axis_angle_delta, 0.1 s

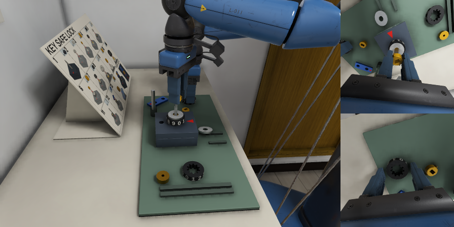R 453 -198 36, 0 0 -100, 5 100 0, 59. L 518 -3 143, -1 1 -100, 57 82 0, 23. Base. Camera 576 501 426, -7 -83 -55, -100 7 1

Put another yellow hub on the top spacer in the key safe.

right position: 0.0 0.0 -0.9; rotation: 0.42 -0.90 -0.11 0.1
left position: 0.0 0.0 -1.9; rotation: -0.35 -0.92 -0.19 0.1; gripper: 1.0
base: 0.0 0.0 0.0
